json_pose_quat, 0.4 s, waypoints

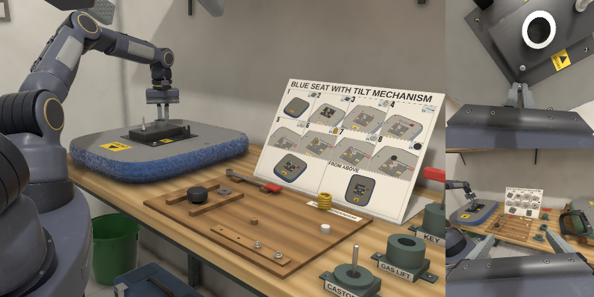R 283 -345 416, 62 67 -41, 75 -66 5, 110. L 394 660 89, 0 0 -100, -100 7 0, 8. Base. Camera 248 -724 391, 24 93 -28, 97 -25 0
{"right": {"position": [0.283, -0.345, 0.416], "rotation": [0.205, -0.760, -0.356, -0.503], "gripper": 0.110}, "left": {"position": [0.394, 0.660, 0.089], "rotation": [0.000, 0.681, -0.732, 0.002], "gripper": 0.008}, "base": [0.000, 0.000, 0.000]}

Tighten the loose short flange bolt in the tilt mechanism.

{"left": {"position": [0.394, 0.661, 0.089], "rotation": [0.001, 0.643, -0.766, 0.001], "gripper": 0.023}}
